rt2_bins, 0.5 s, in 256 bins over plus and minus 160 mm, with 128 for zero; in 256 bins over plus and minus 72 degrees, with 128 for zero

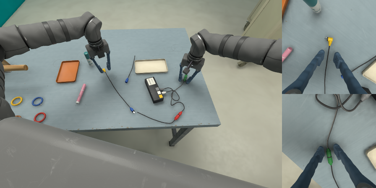R 604 -106 15, 0 0 -100, 16 99 0, 28. L 533 348 57, 0 0 -100, 69 -72 0, 28. Camera 86 17 612, 51 13 -85, 25 -97 0

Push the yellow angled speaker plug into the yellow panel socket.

0 128 128 128 128 128 128 197 128 128 128 128 128 128 197
